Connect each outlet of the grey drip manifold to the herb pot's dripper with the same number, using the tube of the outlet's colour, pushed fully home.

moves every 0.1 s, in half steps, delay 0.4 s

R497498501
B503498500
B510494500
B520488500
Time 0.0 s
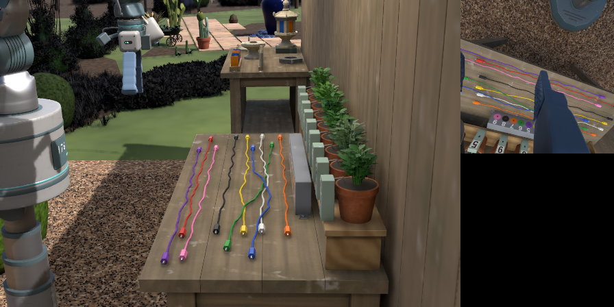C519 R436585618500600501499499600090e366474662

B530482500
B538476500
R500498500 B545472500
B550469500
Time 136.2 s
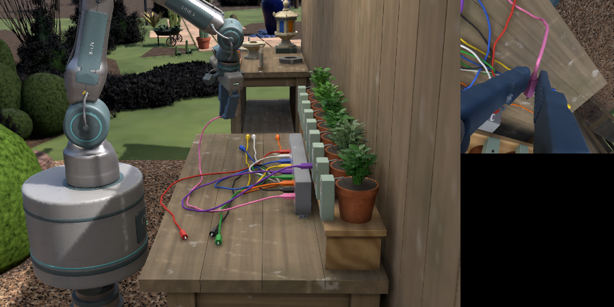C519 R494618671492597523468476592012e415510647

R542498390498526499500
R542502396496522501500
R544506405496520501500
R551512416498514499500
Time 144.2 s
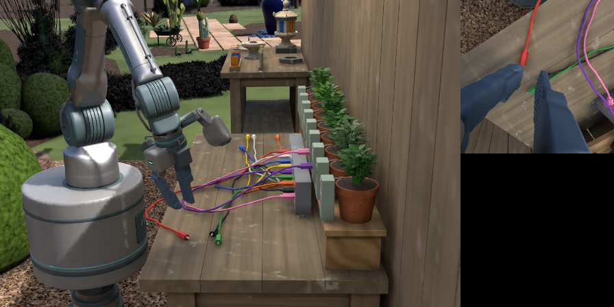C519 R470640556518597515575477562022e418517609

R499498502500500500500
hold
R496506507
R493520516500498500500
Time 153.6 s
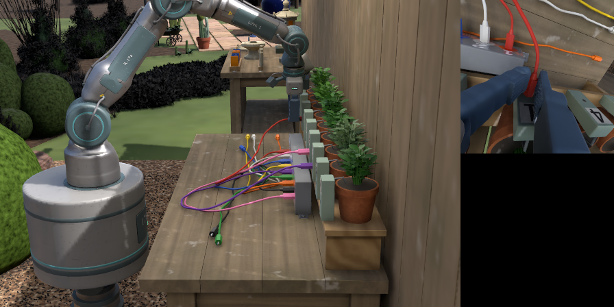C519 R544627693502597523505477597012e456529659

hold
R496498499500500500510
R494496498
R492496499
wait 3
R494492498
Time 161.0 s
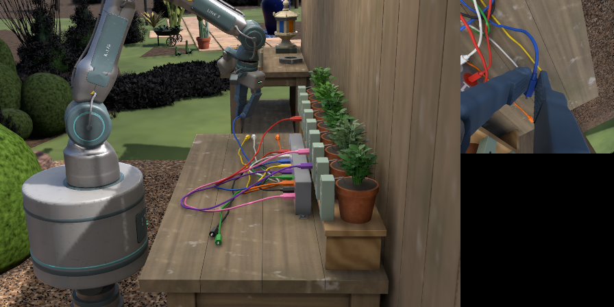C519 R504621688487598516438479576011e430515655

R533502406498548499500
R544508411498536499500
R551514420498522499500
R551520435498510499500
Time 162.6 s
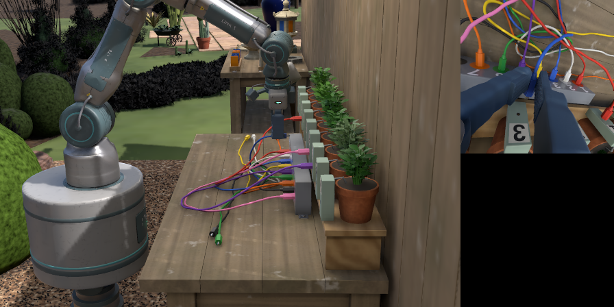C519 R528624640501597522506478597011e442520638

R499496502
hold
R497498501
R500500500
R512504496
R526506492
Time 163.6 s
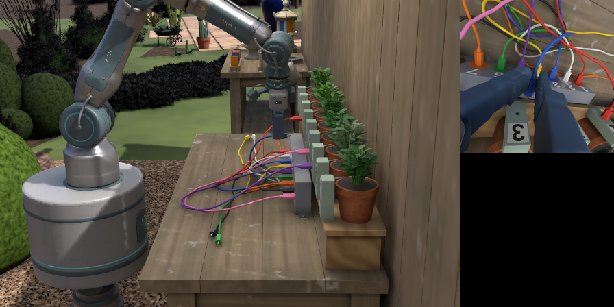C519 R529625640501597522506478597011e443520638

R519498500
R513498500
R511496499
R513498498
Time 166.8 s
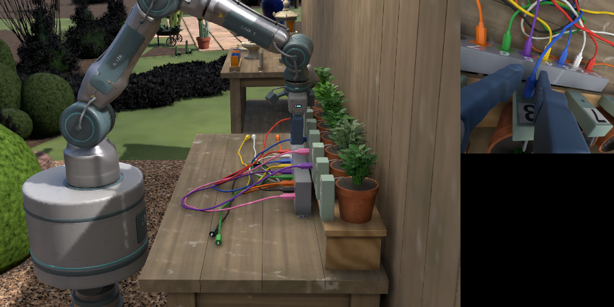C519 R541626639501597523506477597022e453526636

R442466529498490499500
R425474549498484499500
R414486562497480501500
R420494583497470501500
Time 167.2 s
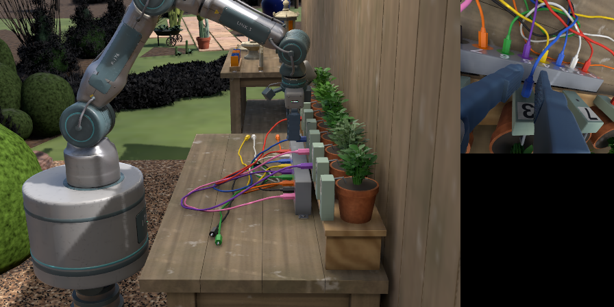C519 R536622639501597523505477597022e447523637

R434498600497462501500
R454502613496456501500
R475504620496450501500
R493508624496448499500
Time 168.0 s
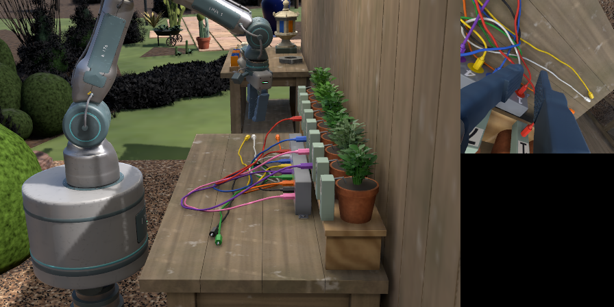C519 R513619674493599516460483590022e431515649

R504510621499448496500
R506508622499448496500
R509510621499448496500
R515520614499452496500
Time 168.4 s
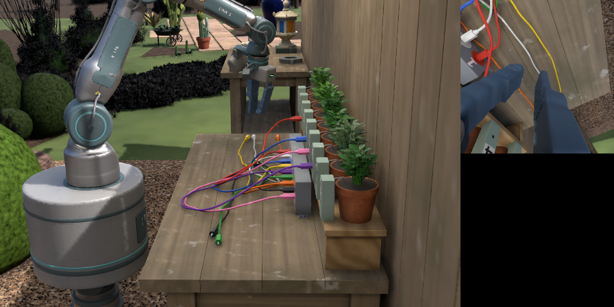C519 R513622701490599509428487568022e438519661

R527532605499458496500
R542546585501466496500
R554556566503474497500
R555556545503482499500
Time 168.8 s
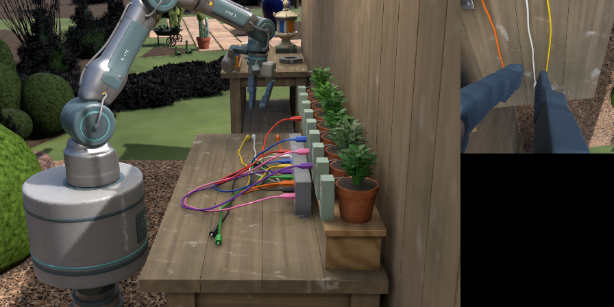C519 R515624728491600503407490535022e445526675

R548550533501488498500
R537538523501494496500
R527526515501496496500
R513512506
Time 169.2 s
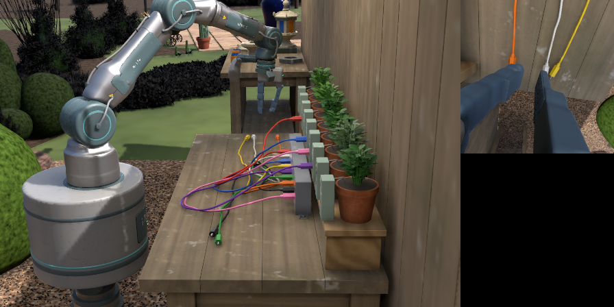C519 R524635746492600500401492511022e455540689

R504502499
hold
R499496497502500501500
hold
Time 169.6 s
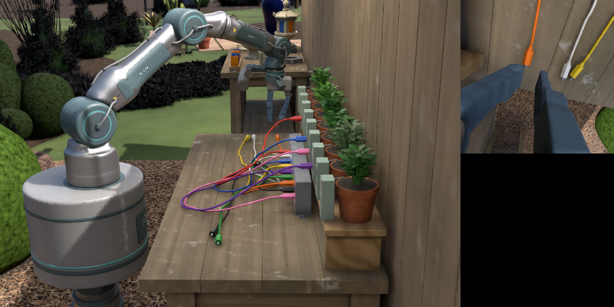C519 R532643751493600500400493506022e462552695

R499496497500500500500
R497498497500500500497
R497510489
R501526479
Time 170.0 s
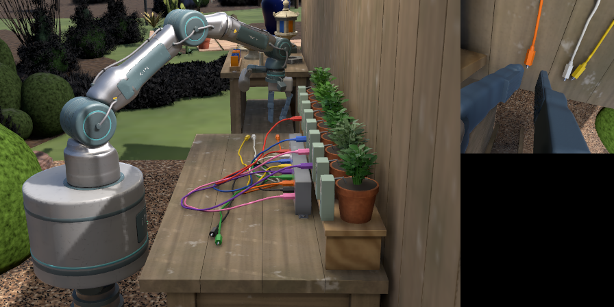C519 R532644751493600501400493506022e463553695

R501538471
R500542468
R500538475501502498500
R498532487
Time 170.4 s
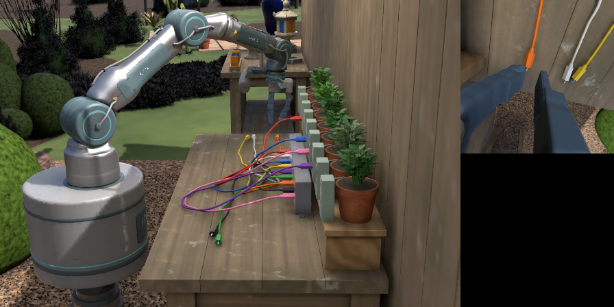C519 R532646749493600501400493506019e463553695

R493524496
R485516499500500500506
R479506499501500504500
R473502500501500511500
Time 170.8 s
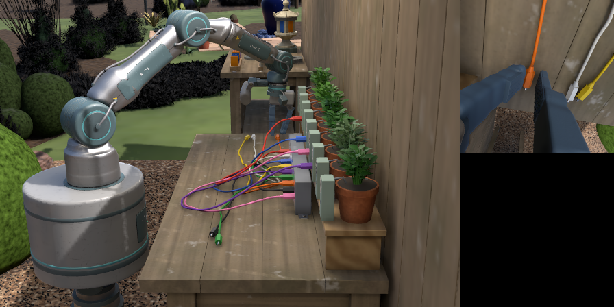C519 R533656744493600501400493507019e465553693

R484500499500500513500
R492502499501500515500
hold
R494502498
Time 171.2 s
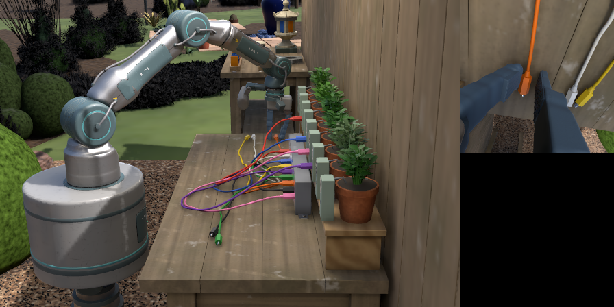C519 R529658744490599501401490507025e465553693

R494498498499500502475
hold
hold
hold
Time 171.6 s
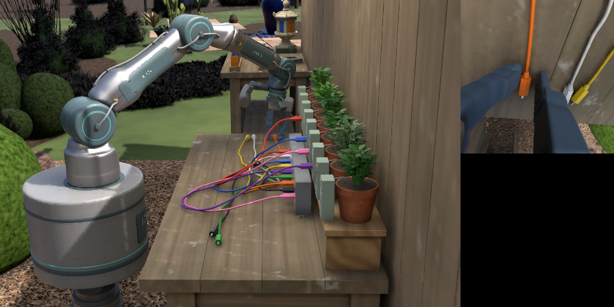C519 R528659744483599501402483507025e467556694

hold
hold
hold
hold
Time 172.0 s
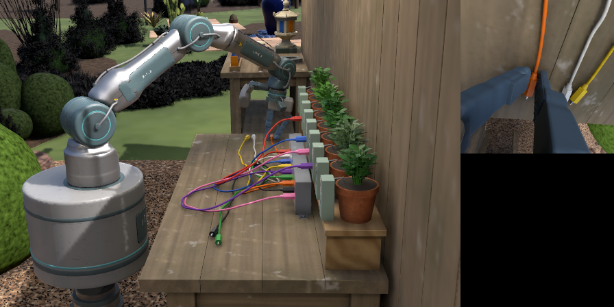C519 R528659744482598501402482507011e467557694

hold
hold
R499496496
hold
R499496496
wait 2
R490482499
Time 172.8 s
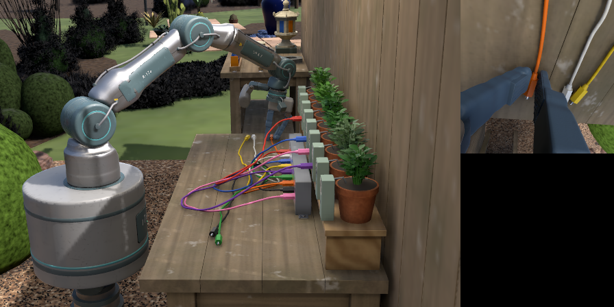C519 R528659744482598501402482507011e467557694

R482464498
R472446495501506498500
R466438489500514500500
R462432475501530503500
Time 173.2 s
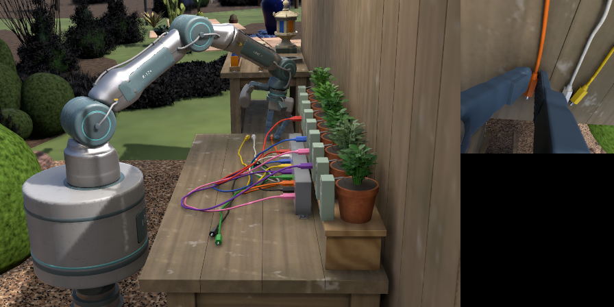C519 R528658744482598501402482507011e467556693

R461434464501544503500
R460432455501554503500
R459432451501558503500
R462432450501558503500
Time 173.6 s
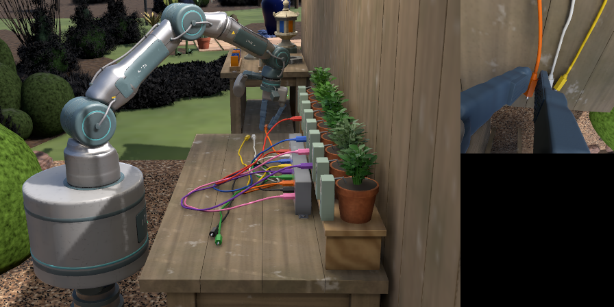C519 R522647742483599503403483515011e462548691

R463434446501558503500
R470440438501560503500
R478448425501560503500
R489460410501560503500
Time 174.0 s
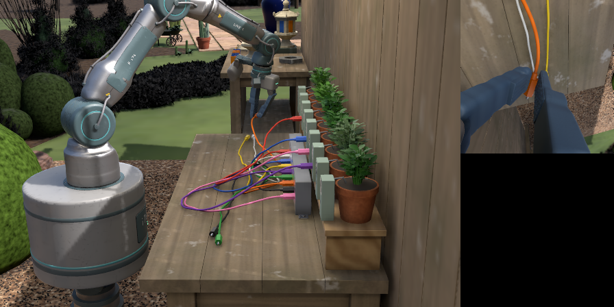C519 R514633733485598511417481553011e452533681

R499470394501558503500
R510480385502556501500
R516488385500552500500
R523496390500544500500
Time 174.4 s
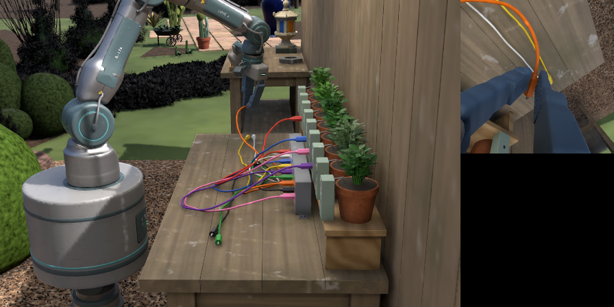C519 R509621719490598518449479583011e439521668

R528502395500536500500
R539510406498528499500
R548516417498518499500
R551518433498510499500
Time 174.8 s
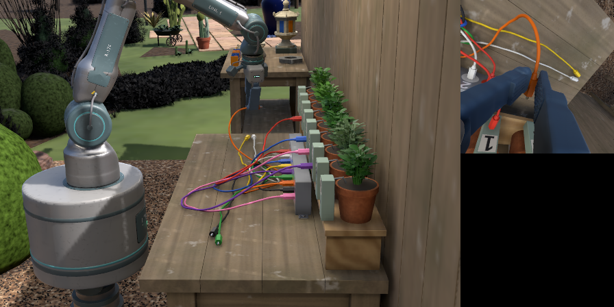C519 R513618692498597523490477597011e431515654

R547518448
R537514464
R525510475
R513504487
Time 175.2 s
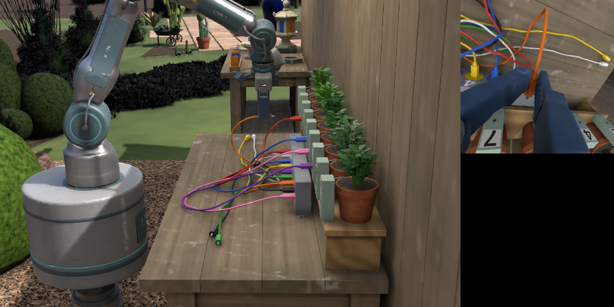C519 R523621674501597523506477597011e437517649

hold
hold
hold
hold
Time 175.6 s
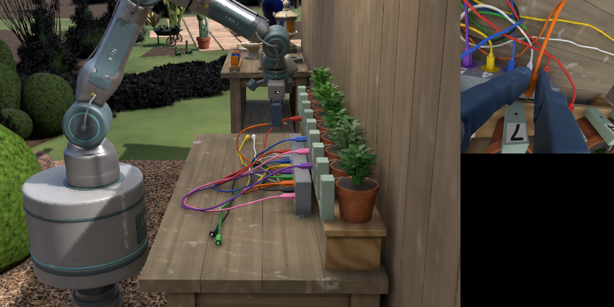C519 R529624668501597523506477597011e442519648

hold
hold
R497498501
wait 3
R512502496
R527508490
R533512488
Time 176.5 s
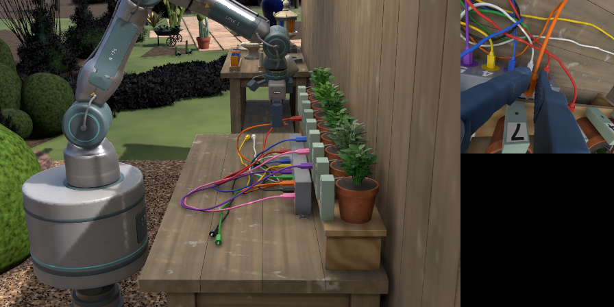C519 R529624668502597523506477597011e442520648

R531508489
R528502492
R525500495
R520500498
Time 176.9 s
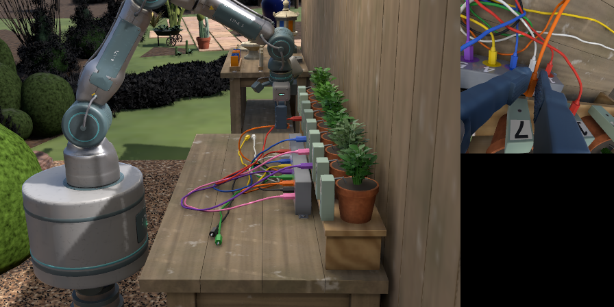C519 R533625667501597523506477597011e445521648

R513498500
R511496499
R513498498
R518498497
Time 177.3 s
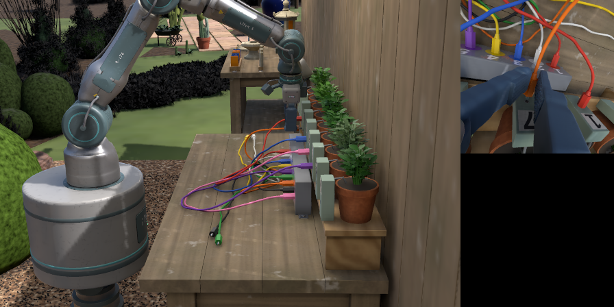C519 R540627666501597523506477597011e451525647

R524498497
R528498497
R533498496
hold
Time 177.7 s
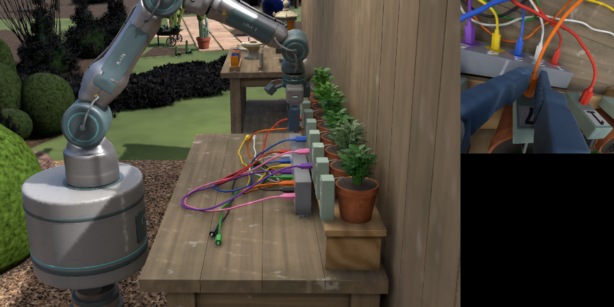C519 R541627666500597523506477597011e454527647

hold
R515498499
R505498497
R501498498
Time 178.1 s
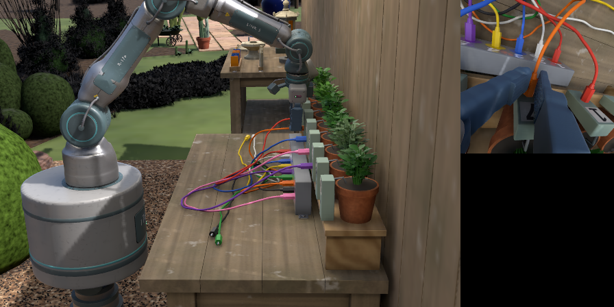C519 R543627666499597523506477597010e456528647

R496498499
R496498499
hold
R496498499
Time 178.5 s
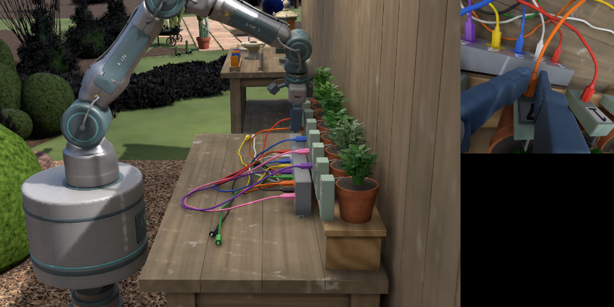C519 R543627666500597523506477597010e455528647

hold
hold
R494498498
R492498499
hold
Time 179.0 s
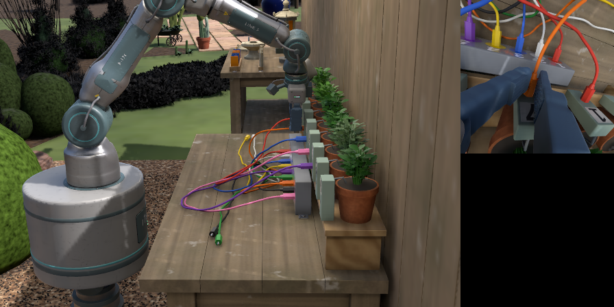C519 R543627666501597523506477597010e454526647

hold
R496496499500500500500
hold
hold
hold
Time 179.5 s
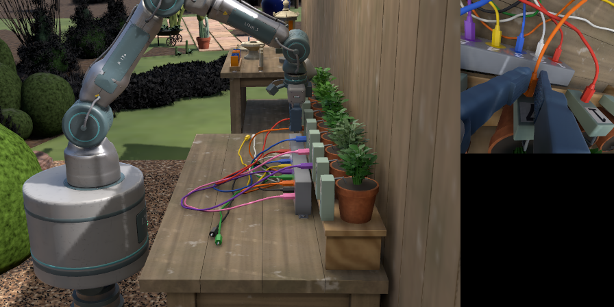C519 R543627666502597523505477597010e453526647

R498498499
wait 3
R498498499500500500511
R494496498
hold
R494498498
R494498498
hold
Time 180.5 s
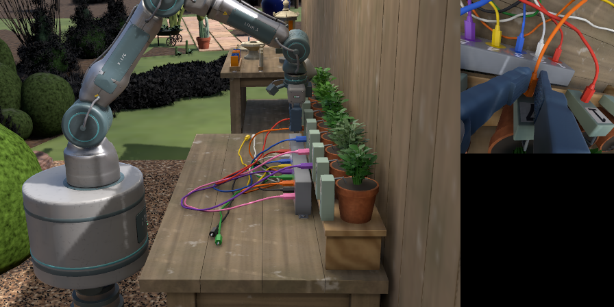C519 R543627666502597523505477597011e454526647

R494494498
R486480498
R472468495500502500500
R456462488500506500500
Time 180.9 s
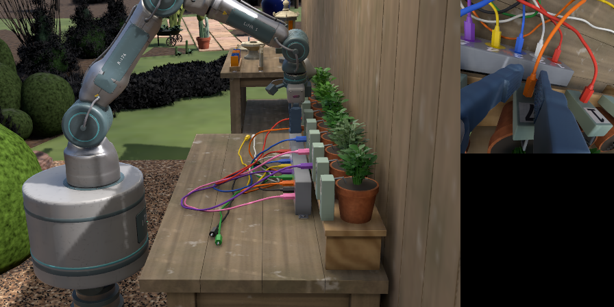C519 R542626666502597523505477597022e453526647

R438466478500510500500
R419476463502516501500
R407488449504524501500
R409494432504532501500
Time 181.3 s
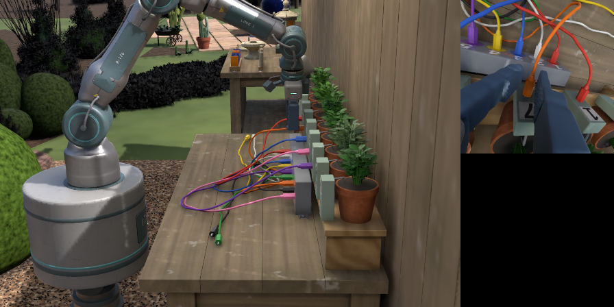C519 R538622665502597523507477597022e447522647

R415498420504538499500
R426502404504544499500
R439504396503550499500
R450506389503554499500
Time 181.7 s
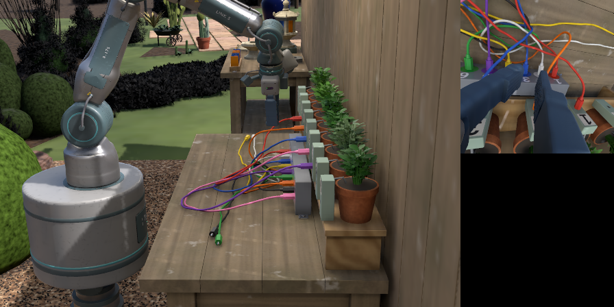C519 R521618656506597524521475595022e429514643

R455508386503556497500
R458508383503556497500
R461508382503556497500
R459508381501556496500
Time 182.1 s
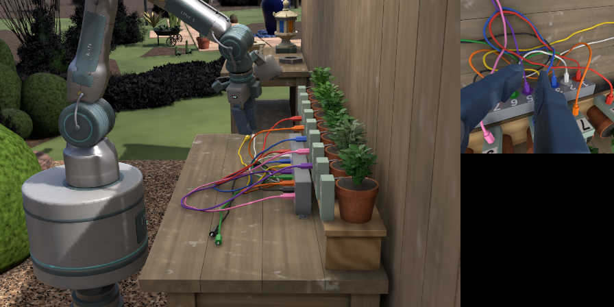C519 R507619635516596524551471581022e415510639

R458508383499556496500
R458508383499556496500
R459510381499556496500
R461516382499554496500
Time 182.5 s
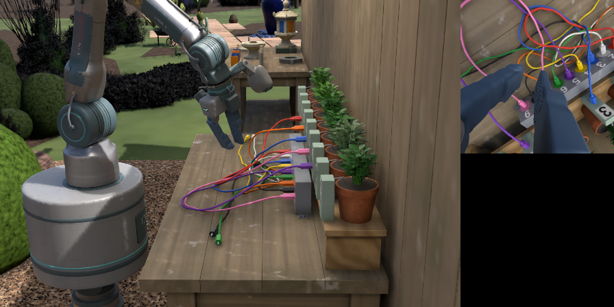C519 R499621613526594520576467556022e411509637

R465524390497550495500
R472538398497544497500
R481552412497536497500
R489556431497526497500
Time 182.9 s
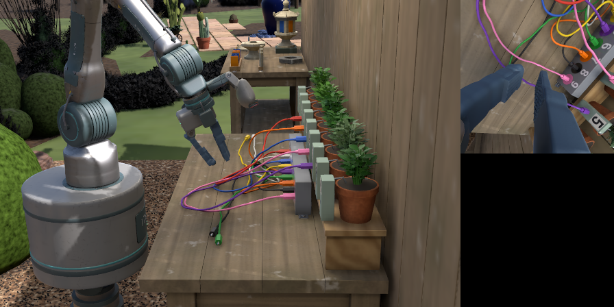C519 R491623587536593509591463520022e408509633

R493552449496518499500
R497542465498512499500
R497528476498508499500
R497512489
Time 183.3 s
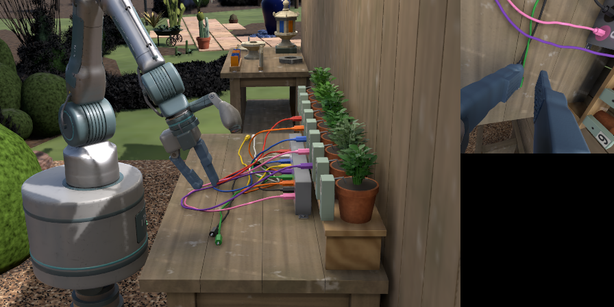C519 R485632565540592497591460489022e412512624

R499502497
hold
hold
hold
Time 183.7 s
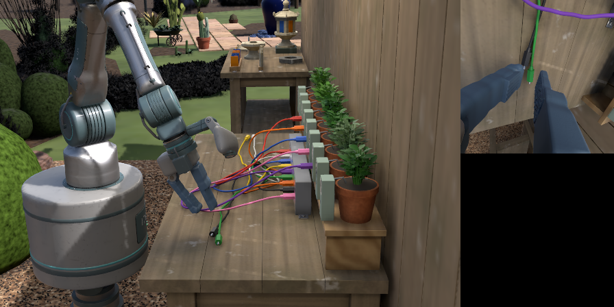C519 R484641557540591492589459480022e417515616

hold
hold
R499496504
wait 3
R503512509500502500500
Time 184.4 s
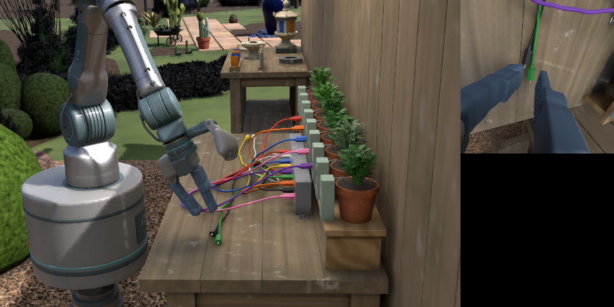C519 R484642556540591491589459480022e417515615

R509528518
R516540522500504500500
R517544525
R511540518
R503532509
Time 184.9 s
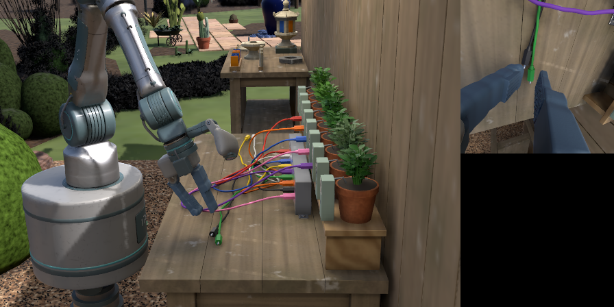C519 R485644558540591491589459480022e419516614

R496524505
R489518507500502500500
R479508508499502502500
R473502510502500507500
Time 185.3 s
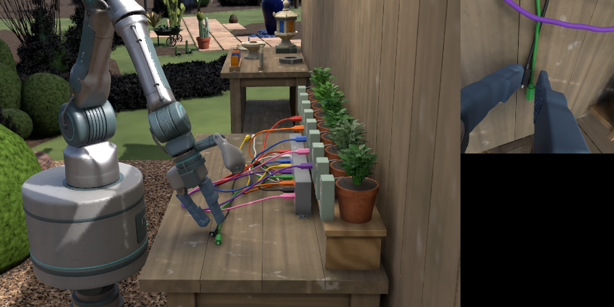C519 R488652561539592491589460478022e424518612

R482504509506498515500
R494508504506500521500
R500508500505500523500
R501508498503500518500
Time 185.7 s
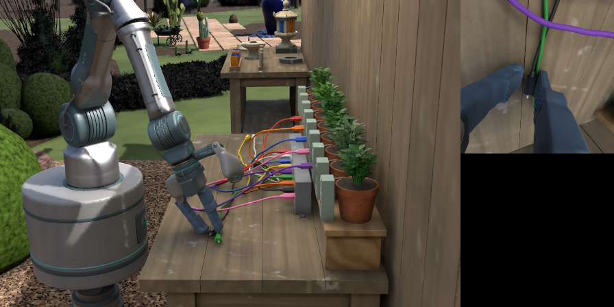C519 R485657562538592490589461478022e425519610

R501508498501500509478
hold
hold
hold
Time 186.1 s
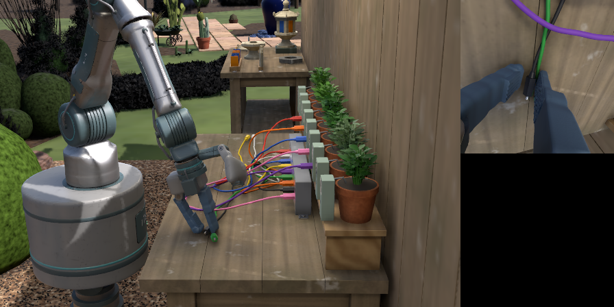C519 R484658563526596494594473477022e427520610

hold
hold
R499500502
hold
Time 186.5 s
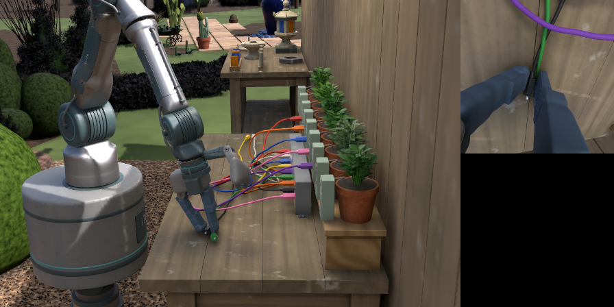C519 R484658563522597495595477477011e428520610

R497500503
hold
hold
R497482503500500500522
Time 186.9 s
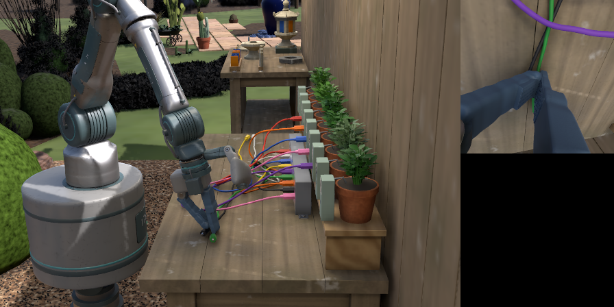C519 R484657563522597495595477477000e428520610

R498462499
R504448482500494500500
R508446463500490500500
R512458445500488500500
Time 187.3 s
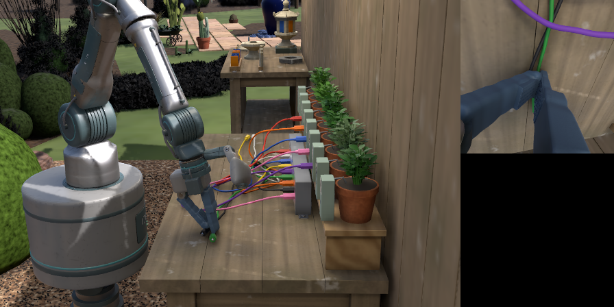C519 R484657563522597494594477477000e428520610

R515470442500486500500
R512482449500488500500
R507486465500490500500
R503490484
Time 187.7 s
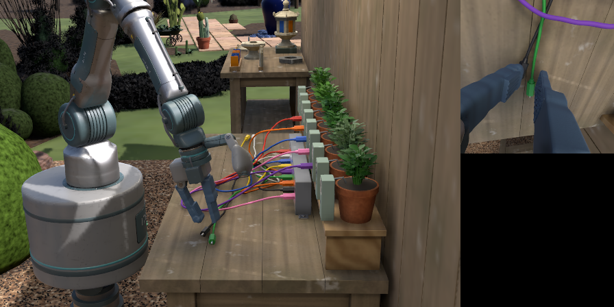C519 R485648559522597495595477480022e425518612

R499494496
hold
hold
R496512505500498500500
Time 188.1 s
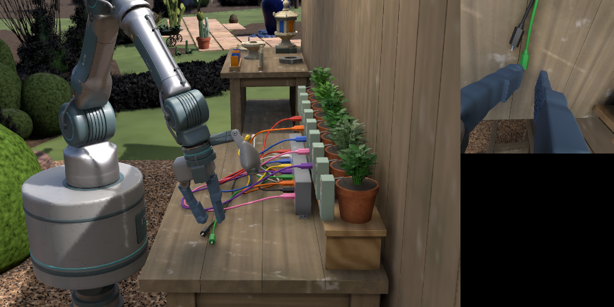C519 R488644548522597498597478489022e426521606

R496528507500494500500
R495540509498492499500
R495542509498492499500
R495538509500494500500
